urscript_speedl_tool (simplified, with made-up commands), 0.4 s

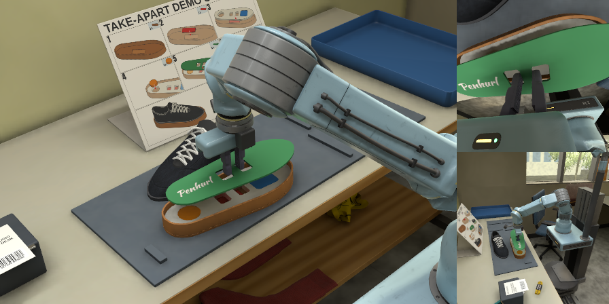R -24 720 1034, 0 100 1, 83 0 56, 17. Base. Camera 812, -3 56 83, 100 6 0

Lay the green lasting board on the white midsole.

speedl(in_tool([-0.003, -0.017, 0.010, 0.00, 0.00, 0.00]), a=5)
rq_move(255)
set_base([0.000, 0.000, 0.000])
